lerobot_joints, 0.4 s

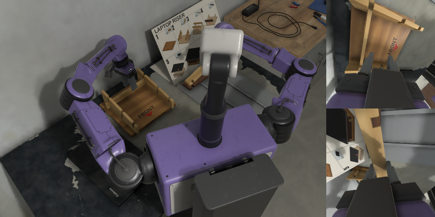R joints 81 55 105 95 -57 -97 125, 563 -224 149, 14 28 -95, -81 -51 -27, 33. L joints 113 22 56 69 -21 -94 2, 580 128 143, -15 -13 -98, -85 -49 19, 42. Torso joints 649. Base. Camera -364 242 1113, 61 -17 -77, -31 -95 -4
{"right_j1.pos": 81.3, "right_j2.pos": 55.4, "right_j3.pos": 104.7, "right_j4.pos": 95.4, "right_j5.pos": -57.3, "right_j6.pos": -97.2, "right_j7.pos": 125.1, "right_grip.pos": 35, "left_j1.pos": 112.6, "left_j2.pos": 21.9, "left_j3.pos": 55.7, "left_j4.pos": 68.9, "left_j5.pos": -21.1, "left_j6.pos": -93.7, "left_j7.pos": 2.4, "left_grip.pos": 44, "t1.pos": 648.7, "forward.pos": 0.0, "left.pos": 0.0, "turn_left.pos": 0.0}

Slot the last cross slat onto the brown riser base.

{"right_j1.pos": 73.6, "right_j2.pos": 59.8, "right_j3.pos": 111.8, "right_j4.pos": 111.0, "right_j5.pos": -67.3, "right_j6.pos": -76.6, "right_j7.pos": 114.8, "right_grip.pos": 0, "left_j1.pos": 111.2, "left_j2.pos": 16.0, "left_j3.pos": 60.1, "left_j4.pos": 64.0, "left_j5.pos": 0.5, "left_j6.pos": -100.6, "left_j7.pos": 16.6, "left_grip.pos": 44, "t1.pos": 650.2, "forward.pos": 0.2, "left.pos": 0.0, "turn_left.pos": 0.0}
